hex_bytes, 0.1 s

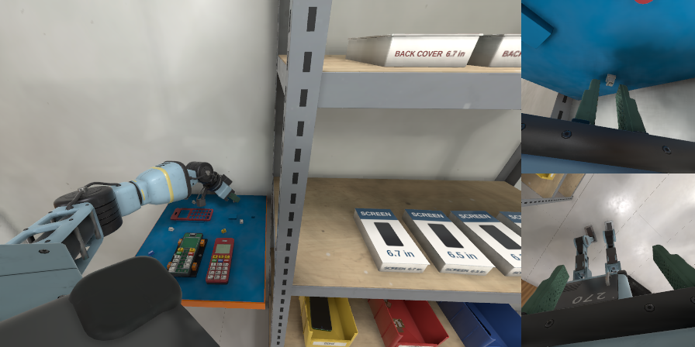R 223 189 -38, 0 100 -1, 78 0 -63, 110. L -104 524 670, 48 80 37, -60 -1 80, 23. Base. Head 39 32. Camera 546, 0 52 85, 100 0 0

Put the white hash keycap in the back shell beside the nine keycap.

8008008008008008000008037FE804800800800CB0800800800800800
